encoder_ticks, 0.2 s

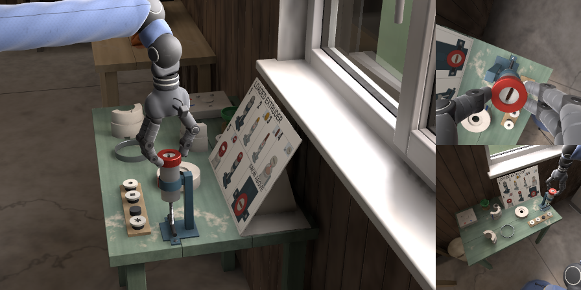R joints 27 139 -35 106 -79 41 -73, 312 -815 233, 0 0 -100, -92 39 0, 49, tips 0 -37 176, 15 35 178, -15 35 178. Torso joints 405. Base. Camera -726 -1751 990, 70 53 -47, 60 -80 0
2358,3627,1655,3252,1150,2511,1214,49,0,-37,176,15,35,178,-15,35,178,405,0,0,2048

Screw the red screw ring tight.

2373,3609,1667,3248,1117,2497,1489,35,0,-16,170,15,20,174,-15,19,174,405,0,0,2048
